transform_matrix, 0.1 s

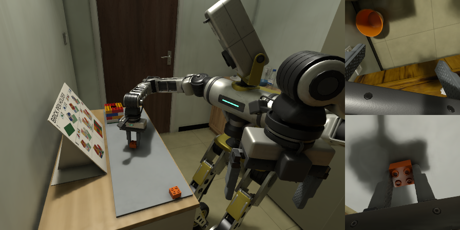R 380 -283 835, 0 0 -100, 72 -70 0, 30. L 400 300 1075, 0 0 -100, -75 66 0, 110. Base. Camera 677 380 1331, -55 -71 -43, -81 59 6
right matrix: 0.696 0.718 -0.002 0.380 0.718 -0.696 -0.001 -0.283 -0.002 0.000 -1.000 0.835; gripper: 0.030
left matrix: -0.665 -0.747 -0.005 0.400 -0.747 0.665 -0.001 0.300 0.004 0.003 -1.000 1.075; gripper: 0.110
base: 0.000 0.000 0.000

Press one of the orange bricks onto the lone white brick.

right matrix: 0.661 0.751 -0.001 0.368 0.751 -0.661 -0.001 -0.302 -0.002 0.000 -1.000 0.853; gripper: 0.000
left matrix: -0.665 -0.747 -0.005 0.399 -0.747 0.665 -0.001 0.300 0.004 0.003 -1.000 1.075
